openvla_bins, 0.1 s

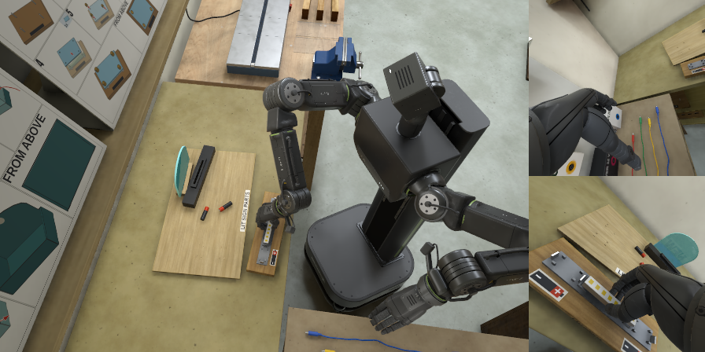R 16 164 1331, 14 54 83, -97 -8 21, 11, tips 14 28 104, 20 52 105, 5 51 104, -9 35 47, -18 35 43. L 288 301 932, 1 52 85, 92 -34 20, 81, tips 13 10 103, 18 -89 104, 3 -90 105, -11 -90 102, -24 -88 86. Camera 1267, -1 -53 -85

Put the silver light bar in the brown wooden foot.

128 128 128 129 124 130 0 128 128 128 128 128 128 128 128 128 128 128 128 128 128 128 128 128 128 128 128 128 255 128 128 128 128 128 128 128 128 128 128 128 128 128 128 128
